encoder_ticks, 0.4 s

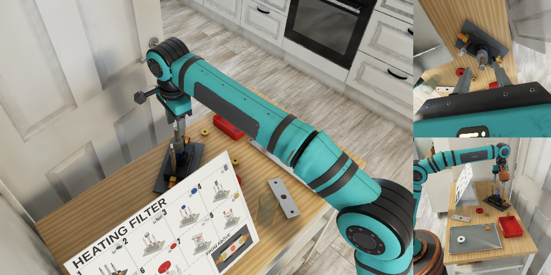R joints -22 18 66 0 96 105, 777 291 203, -1 0 -100, 99 13 -1, 48. Camera 154 507 893, 59 -30 -75, -45 -89 0
1796,2256,2797,2047,3141,3241,48

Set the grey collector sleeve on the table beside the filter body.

1796,2246,2896,2049,3051,3241,48
